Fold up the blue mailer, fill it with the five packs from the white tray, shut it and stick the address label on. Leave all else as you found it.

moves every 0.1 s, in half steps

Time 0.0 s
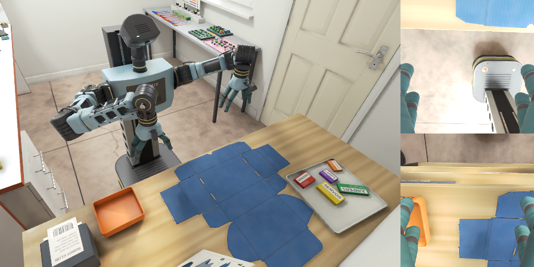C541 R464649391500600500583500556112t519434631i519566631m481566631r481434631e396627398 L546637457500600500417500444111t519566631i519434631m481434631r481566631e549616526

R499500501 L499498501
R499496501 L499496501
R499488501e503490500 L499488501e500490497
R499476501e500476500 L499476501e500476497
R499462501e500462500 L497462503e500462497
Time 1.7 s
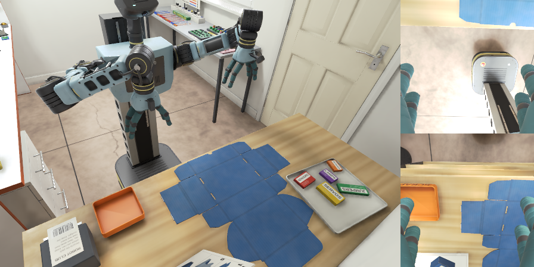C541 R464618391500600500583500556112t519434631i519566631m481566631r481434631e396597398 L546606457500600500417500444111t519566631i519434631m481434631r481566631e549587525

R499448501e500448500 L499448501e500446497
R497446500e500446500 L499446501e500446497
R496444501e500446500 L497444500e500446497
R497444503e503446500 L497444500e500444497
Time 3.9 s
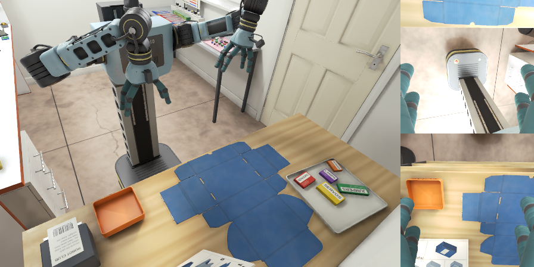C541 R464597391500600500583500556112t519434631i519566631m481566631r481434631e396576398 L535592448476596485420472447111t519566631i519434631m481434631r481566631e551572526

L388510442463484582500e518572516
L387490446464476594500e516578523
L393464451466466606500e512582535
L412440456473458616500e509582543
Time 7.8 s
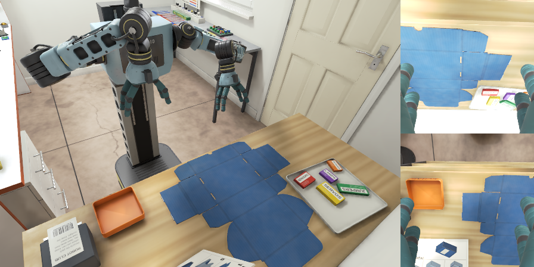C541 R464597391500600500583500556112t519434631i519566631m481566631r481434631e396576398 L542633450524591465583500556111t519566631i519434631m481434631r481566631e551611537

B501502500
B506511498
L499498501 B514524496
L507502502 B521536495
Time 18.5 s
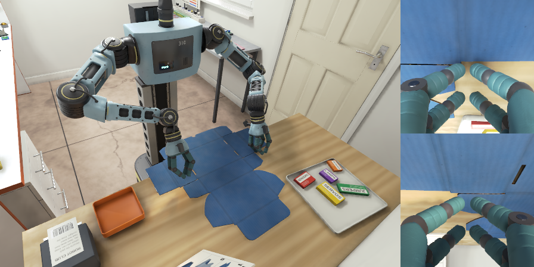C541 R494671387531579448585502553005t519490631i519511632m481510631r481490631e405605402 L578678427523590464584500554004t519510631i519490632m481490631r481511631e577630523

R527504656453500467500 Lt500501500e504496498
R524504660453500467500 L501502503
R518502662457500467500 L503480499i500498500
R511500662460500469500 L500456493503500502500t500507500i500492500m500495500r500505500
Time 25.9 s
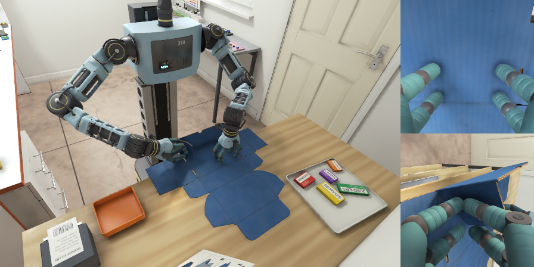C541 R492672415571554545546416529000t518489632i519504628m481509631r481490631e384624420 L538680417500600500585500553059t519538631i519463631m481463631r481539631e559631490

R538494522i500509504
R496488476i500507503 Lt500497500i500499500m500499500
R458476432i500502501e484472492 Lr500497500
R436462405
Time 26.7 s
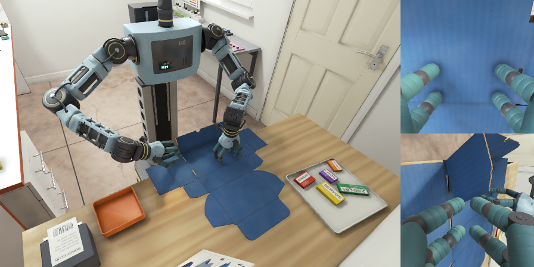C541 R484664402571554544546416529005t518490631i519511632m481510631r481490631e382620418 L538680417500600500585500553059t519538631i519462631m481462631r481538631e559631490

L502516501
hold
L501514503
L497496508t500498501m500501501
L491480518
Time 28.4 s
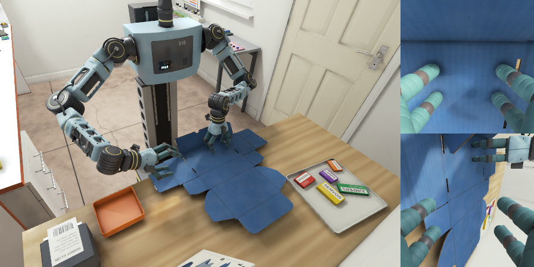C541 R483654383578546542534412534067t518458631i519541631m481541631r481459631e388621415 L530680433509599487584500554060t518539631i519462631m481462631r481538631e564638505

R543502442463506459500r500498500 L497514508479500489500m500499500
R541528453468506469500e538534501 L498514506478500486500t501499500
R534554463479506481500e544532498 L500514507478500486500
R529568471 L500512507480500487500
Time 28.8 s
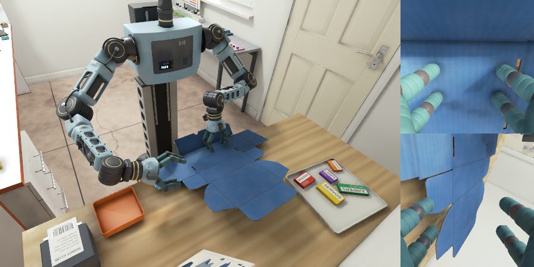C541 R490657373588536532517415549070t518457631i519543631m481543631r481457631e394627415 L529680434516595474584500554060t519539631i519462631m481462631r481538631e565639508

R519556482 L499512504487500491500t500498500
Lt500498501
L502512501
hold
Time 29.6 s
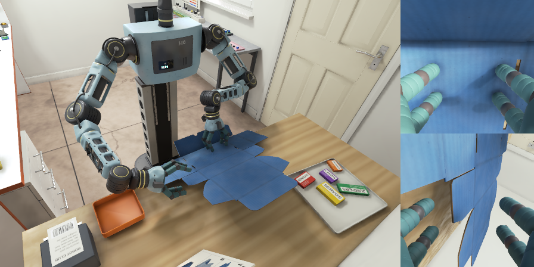C541 R494664372588535530516415551070t518457631i519543631m481543631r481457631e400631415 L529680434520593469584500554060t518538631i519462631m481462631r481538631e566639510

R548472543 Lr500501501
R532454542
R517440540
R517438540e472478496
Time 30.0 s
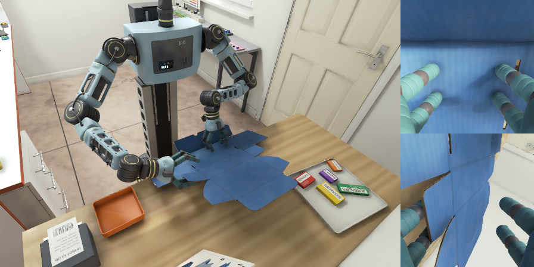C541 R501658380588536530517415551070t518457631i519543631m481543631r481456631e398630415 L529680434521593469584499554060t518538631i519462631m481462631r481538631e566639510

R529444543 Lt501498500
R546460547
R557476547t501501501 Lm500499501
R566492546t501502501 Lr500502500
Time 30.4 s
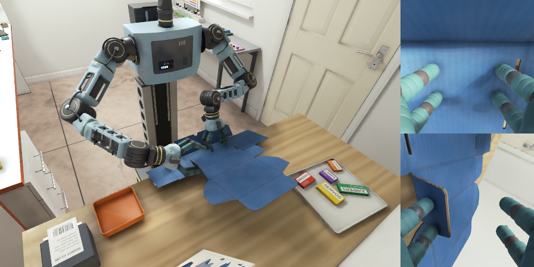C541 R507650387588536530517416551070t518456631i519543631m481543631r481456631e397628414 L529680434521593469584499554060t519538631i519462631m481462631r481538631e566639510

R569504541 Lt500498500
R567514537
R555512529
R511498509 Li500500501r500501500
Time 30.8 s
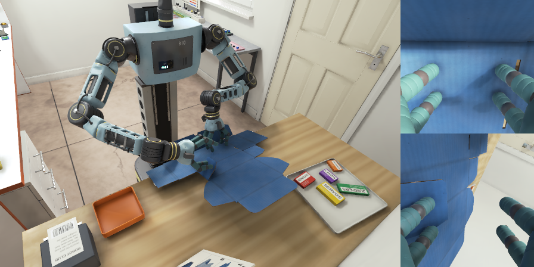C541 R517651392588535531516415551069t519457631i519543631m481543631r481457631e403631414 L529680434520593469584500554060t519538631i519462631m481462631r481539631e566639510

R463478488e469482499
R427468469e447470501 Lt500499500
R410468458t499500500e440468504
R405476452t499499500e445472507 Lr500500499
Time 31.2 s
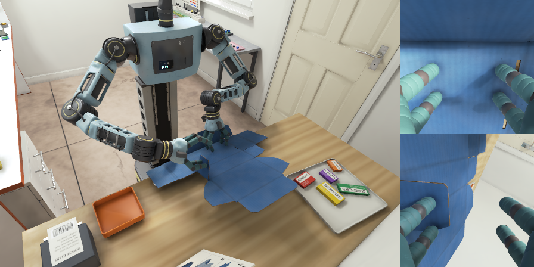C541 R509647389589536530517415551068t519458632i519543631m481543631r481457631e397627414 L529680434520593468584500554060t519538631i519462631m481462631r481539631e566639510

R409482450e451476509 Lr500499500
R433488463
R464494479 Lm500500499
hold
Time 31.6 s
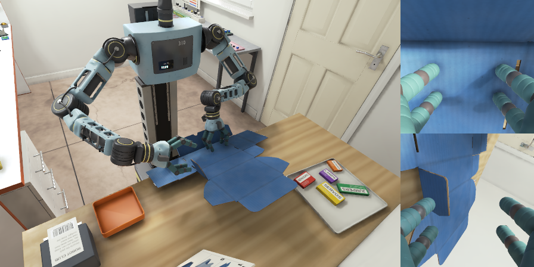C541 R497645383589535530516415551069t518457632i519543631m481543631r481457631e390624415 L529680434520593468584500554060t519538631i519462631m481462631r481539631e566639510

hold
hold
Lr500498500
R486504510503500514500t500497499i500503500m500503500r500498500 L503512499503502502500
R459512526512498539500 L504512498513502509500
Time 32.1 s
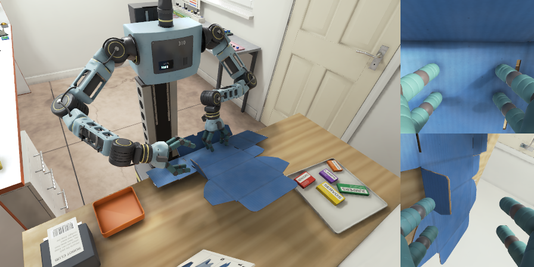C541 R497645382588536531517415551069t518457632i519543631m481543631r481457631e390623415 L529680434520593468584500554060t519538631i519462631m481462631r481539631e566639510

R432520542519498558500 L505512496520500513500
R417528551520500568500 L505512496526500515500t500499501
R411534556518500564500 L505512496528500516500
R406542560513498554500 L505512496528500519500r500497501
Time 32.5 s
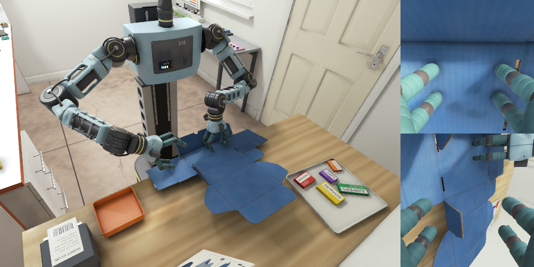C541 R484650390571560536546421542075t518454631i519545631m481545631r481455631e383614415 L529680434512598482585500553060t518538631i519462631m481462631r481539631e565638506

R401550564508496539500 L505512496528500519500m500500501
R395558570504492524500 L505514496527500518500i500501500
R393566571505490511500 L504514498522500514500
R395572572504490501500
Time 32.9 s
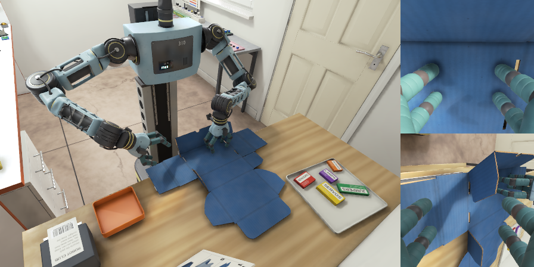C541 R469658400560570539557429540075t518454631i519545631m481546631r481455631e372605421 L530680433503600496584500554060t518538631i519461631m481462631r481538631e563637502

R405580569512494489500 Lt501500500
R416592562519500474500 L501514503
R433602552528508461500
R450610539533518450500 Lr500497500
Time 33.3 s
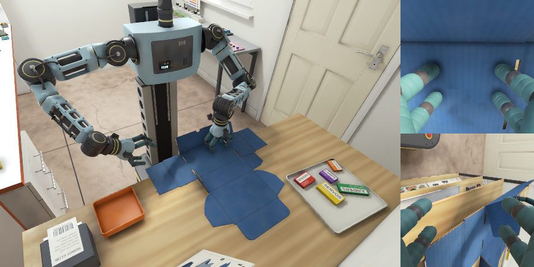C541 R452674412567558547547418533075t518454631i519545631m481546631r481455631e366599426 L530680433500600500585500553060t519538631i519461631m481462631r481538631e563637501

R469602530528526449500
R487586520520532455500e506598530
R498570513512536463500e501602553 Li500501500
R505564511510542466500e499610581
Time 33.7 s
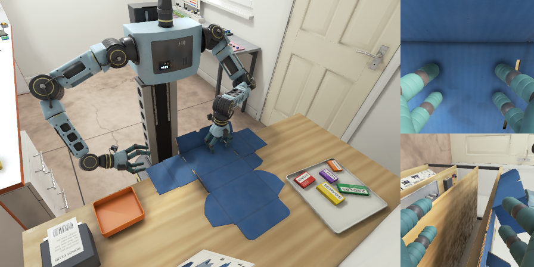C541 R449689416586530541526404515075t518454631i519545631m481546631r481455631e368615430 L530680433500600499585500553060t519538631i519462631m481462631r481539631e563637501

R510566507511552464500e507622605
R514566500511558464500e524624616 Lr500496500
R523560491509554468500e543618610 Lt500501500
R532546480509544472500e557600585 Li500502501
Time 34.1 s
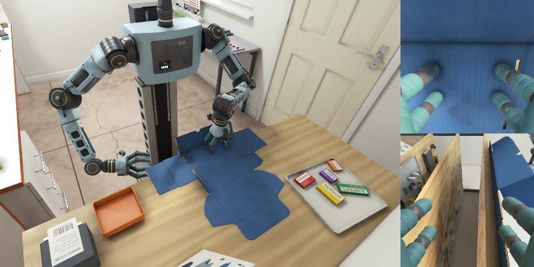C541 R451699415599508515508400503075t518454631i519545631m481546631r481455631e371635447 L530680433501600499585500553060t519538631i519462631m481462631r481538631e563637501

R541528467507530478500e563578553
R548512455504520483500e563560525
R551500447500510488500e563548506
R546494451500504493500e554536497
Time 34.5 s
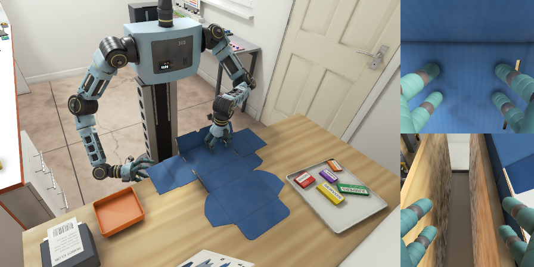C541 R457702409600497501497400500075t518454631i519545631m481546631r481455631e382647453 L530680433500600499584500553060t519538631i519462631m481462631r481538631e563637501

R531494468 Lt499500500
Li500502500m500499500
hold
Lr500496500
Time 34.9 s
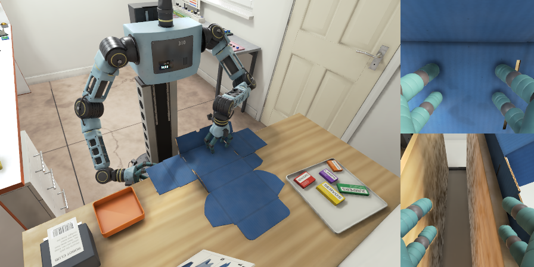C541 R462701404600495501495400500075t518454631i519545631m481546631r481455631e386649453 L530680433500600499584500554060t518538631i519462631m481462631r481538631e563637501

hold
R502496501 Lt500501501
R502464501501498503500e479492517
R501426503499494504500e461482534
R506396506499486509500e450474536
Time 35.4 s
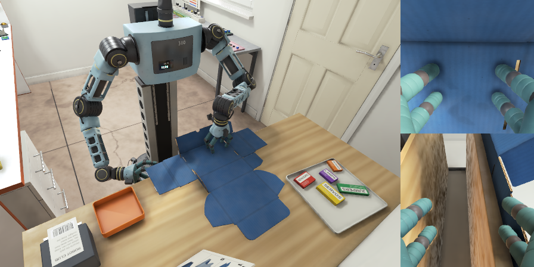C541 R462696404600496502496400500075t518454631i519545631m481546631r481455631e383648455 L530680433500600500584500554060t518538631i519462631m481462631r481537631e563637501

R512384510498480513500e442460519
R525382516497474519500
R538384525495468526500
R554394535492462531500 Lr500498500
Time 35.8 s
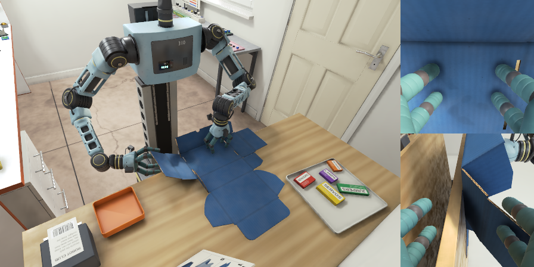C541 R464680406599505512505400501075t518454631i519545631m481543631r481455631e373640455 L530680433501600500584500554060t518538631i519462631m481462631r481537631e563637501

R567406544490458537500
R580422550487456542500m500504499e493432390 Lt501500500
R587438553482456546500e519444383 Lr500499500
R589458551476460551500m500504500
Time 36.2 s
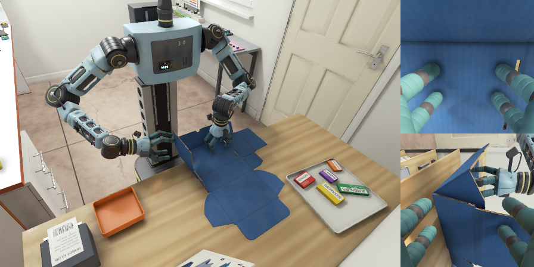C541 R478664415588531537528405512075t518454631i519545631m481545631r481455631e370629439 L530680433501600500584500554060t518538631i519462631m481462631r481537631e563637501

R584476548470468560500
R577494543467478562500
R565504536467488555500 Lm500498501
R512498503487496520500 Lr500499500
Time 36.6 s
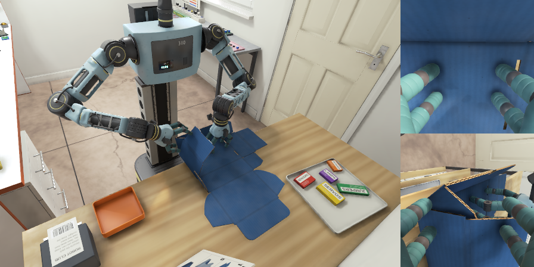C541 R490663423565563542554423533075t518454631i519546631m481547631r481455631e382628424 L530680433500600500585500553060t519538631i519462631m481462631r481537631e563637501

R451488465509500482500m500500501 Lr500501500
R401490435524502460500m500499500 Li500502501r500501500
R376500419527502455500
R371510408521502464500m500498500 Lm500498500
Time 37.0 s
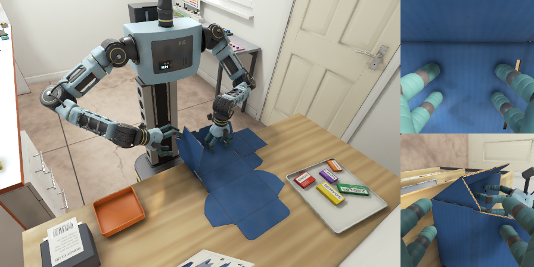C541 R478661415573551546543414527075t518454631i519546631m481547631r481455631e374622428 L530680433500600499585500553060t519538631i519462631m481463631r481537631e563637501

R373516405515502474500m500498500 Lr500501500
R381504400506500487500m500499500
R391484400498500499500 Li500501500
R425478425 Lr500502501
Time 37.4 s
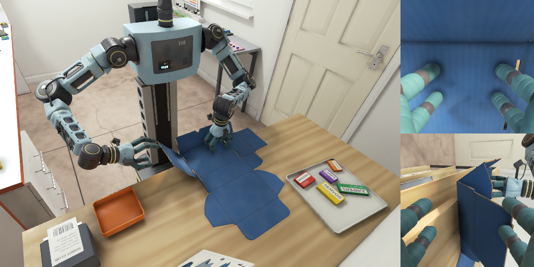C541 R458662399577541549534409522075t518454631i519546631m481546631r481455631e370619430 L530680433500600499585500553060t519538631i519462631m481462631r481537631e563637501

R461484458
R485492486499500502500 Lm500497500
Lt500499500
hold
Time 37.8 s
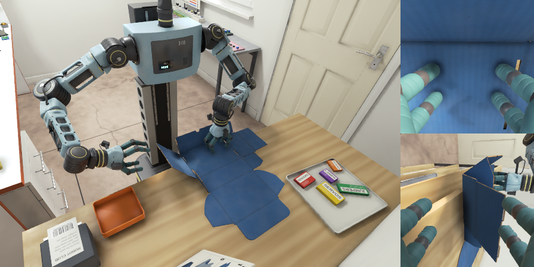C541 R453660394577542548536409523075t518454631i519546631m481546631r481455631e370618429 L530680433500600499585500553060t519538631i519462631m481462631r481537631e563637501

Lr500503500
hold
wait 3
R531454496491500513500t500495500i500505500m500505500r500495500 Li500500501m500499501r500504501
R562410493481500528500
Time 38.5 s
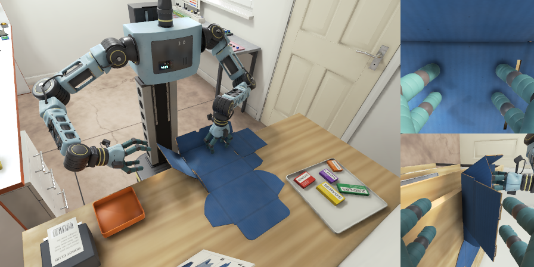C541 R455657393575546547539411525079t518452631i519547631m481547631r481453631e370617428 L530680433500600499585500553060t519539631i519463631m481461631r481537631e563637501

R592384503473500542500r500495500
R608388518467500550500 L502508504m500499500
R622404537464500555500 L502476504
R633422549460502560500 L502438504502500501500t500494500i500505500m500504500r500497500e524464485
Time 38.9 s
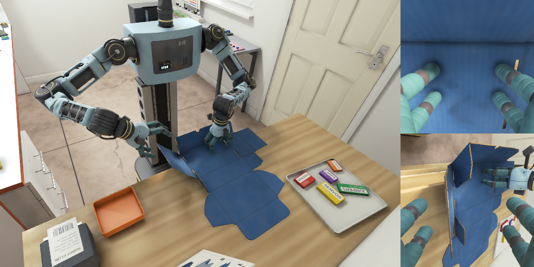C541 R473640396556574538562432540085t518449631i519550631m481550631r481450631e377614419 L530678433500600500585500553059t519538631i519462632m481461631r481539632e563637501

R641448559459504559500 L505406515496500507500i500505500r500496500e548442493
R642476564457504558500 L510400533491500513500t500495500m500505500r500496500e566434519
R642508567458502556500 L518414567483500530500t500495500i500505500m500505500r500495500e580446579
R641534566460500553500e703472461 L527432597474500543500t500495500i500505500m500505500r500495500e582460645
